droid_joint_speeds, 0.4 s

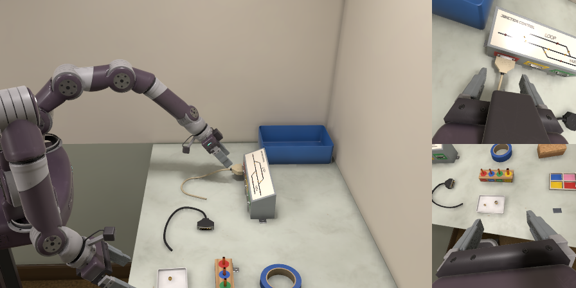R joints 74 2 40 125 88 41 20, 273 -400 151, 67 5 -74, 5 -100 -2, 94. L joints -1 47 29 59 54 11 -58, 689 144 90, 60 -17 -78, -17 -98 8, 74. Torso joints 699. Base. Camera 270 -1198 958, 24 83 -50, 96 -27 0

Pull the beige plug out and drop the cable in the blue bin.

[0.00, 0.00, 0.00, 0.00, 0.00, 0.00, 0.00, 0.00, -0.04, 0.19, -0.25, 0.02, -0.29, -0.02, 0.10, 0.21, 0.000, 0.000, 0.000, 0.000]
